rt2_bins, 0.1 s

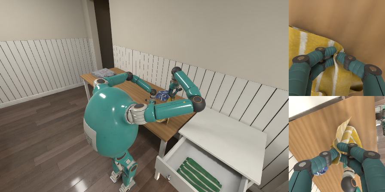R 443 -202 1144, 20 6 -98, -95 27 -18, 0, tips 0 -6 142, 12 8 145, -12 7 145. L 479 46 816, -4 -2 -100, 96 28 -4, 0, tips 0 8 143, 12 -9 144, -12 -9 145. Base. Camera -372 -624 1666, 63 58 -52, 70 -71 5

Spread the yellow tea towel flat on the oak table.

0 128 128 128 128 128 127 255 128 128 128 128 128 128 128 128 128 128 129 135 128 128 128 255 128 128 128 128 128 128 128 129 128 128 128 128
